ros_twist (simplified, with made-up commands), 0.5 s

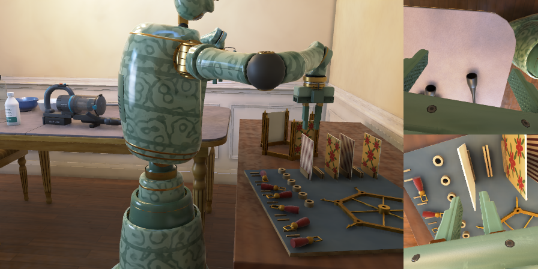R 422 -367 181, 0 1 -100, 98 -18 0, 24. L 341 392 241, 1 -1 -100, -50 -87 0, 110. Base. Camera -174 -1359 435, 23 94 -25, 97 -24 1

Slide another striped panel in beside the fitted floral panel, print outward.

right_twist: {linear: {x: -0.001, y: -0.013, z: -0.022}, angular: {x: 0.00, y: 0.00, z: 0.00}}
right_gripper: {position: 0.024}
left_twist: {linear: {x: 0.000, y: 0.000, z: 0.000}, angular: {x: 0.00, y: 0.00, z: 0.00}}
left_gripper: {position: 0.110}
cmd_vel: {linear: {x: 0.000, y: 0.000}, angular: {z: 0.000}}
